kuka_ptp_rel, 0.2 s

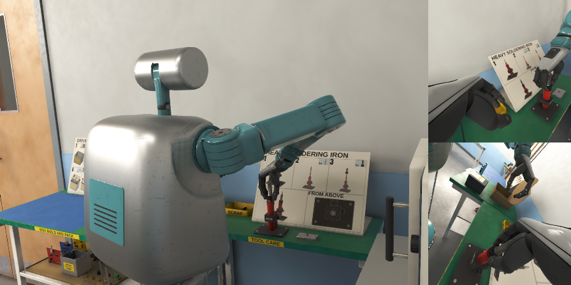R joints 111 24 -123 92 -47 33 132, 476 -32 138, 0 -1 -100, 3 100 -1, 20, tips 15 27 124, 22 62 126, 4 61 125. L joints 66 74 -68 142 46 -52 87, 416 170 202, 7 -50 -86, -100 0 -8, 27, tips 15 -26 125, 21 -68 125, 4 -68 125. Torso joints 317. Base. Camera -626 -941 586, 67 72 -17, 72 -69 -7

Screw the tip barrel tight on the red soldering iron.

R: PTP_REL {A1 1.96, A2 -0.34, A3 -2.56, A4 2.01, A5 -1.07, A6 -3.81, A7 4.85}
R: GRIP(6.2)
R: SET_thumb({thumb_x -2.1, thumb_y -12.3, thumb_z 3.0})
R: SET_index({index_x 1.1, index_y 10.3, index_z 3.0})
R: SET_middle({middle_x -0.2, middle_y 3.0, middle_z 1.0})
L: PTP_REL {A1 0.04, A2 -0.13, A3 0.00, A4 0.01, A5 -0.03, A6 -0.15, A7 0.05}
L: GRIP(27.1)
